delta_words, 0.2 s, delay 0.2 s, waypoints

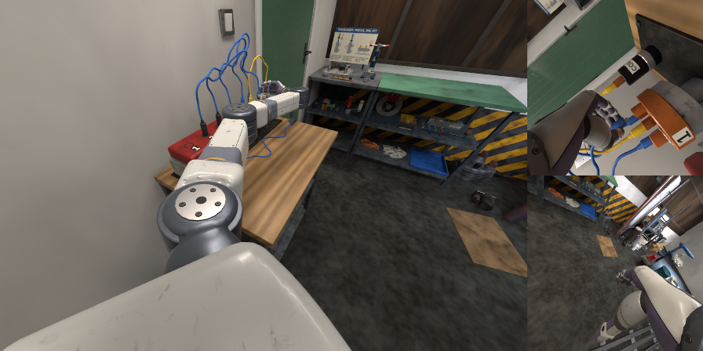R 522 345 43, 0 100 0, 90 0 44, 96, tips 15 -12 123, 21 106 124, 4 106 125, -13 107 122, -28 104 102. L -16 293 864, -96 8 28, -28 -10 -95, 11, tips 16 -34 124, 20 -61 126, 4 -60 126, -12 -54 121, -28 -55 109. Base. Head 64 43. Camera 482, 0 69 73, 100 0 0

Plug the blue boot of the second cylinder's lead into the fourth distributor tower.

R right 0 L left 1 down 18 away 1 tipright 1 close 11t503470487i499521492m501509496r500502499l500500500 B500499499
